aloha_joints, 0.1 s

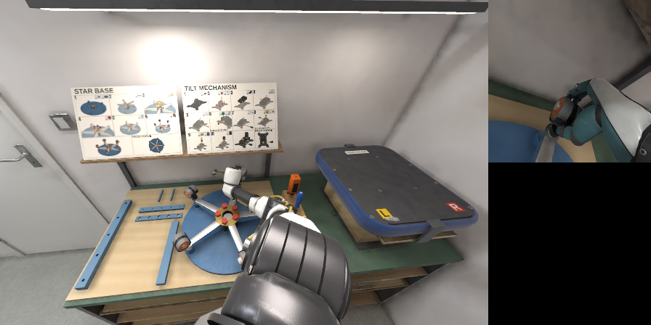R joints 6 45 57 -11 -50 84, 363 -739 138, 6 -29 -95, 22 -93 30, 46, tips 15 17 124, 25 78 125, 6 78 125, -10 43 56, -22 42 51. Torso joints 437. Base. Head -65 38. Camera 27 -85 813, 33 -72 -61, -91 -42 0
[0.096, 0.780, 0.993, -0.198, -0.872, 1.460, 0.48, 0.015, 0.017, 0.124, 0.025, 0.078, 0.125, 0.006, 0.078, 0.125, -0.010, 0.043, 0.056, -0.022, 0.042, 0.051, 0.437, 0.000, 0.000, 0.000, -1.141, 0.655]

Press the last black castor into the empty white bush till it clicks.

[0.114, 0.759, 0.939, -0.245, -0.830, 1.486, 0.32, 0.023, 0.075, 0.094, 0.021, 0.046, 0.116, 0.005, 0.047, 0.112, -0.011, 0.043, 0.056, -0.021, 0.041, 0.052, 0.437, 0.000, 0.000, 0.000, -1.141, 0.655]
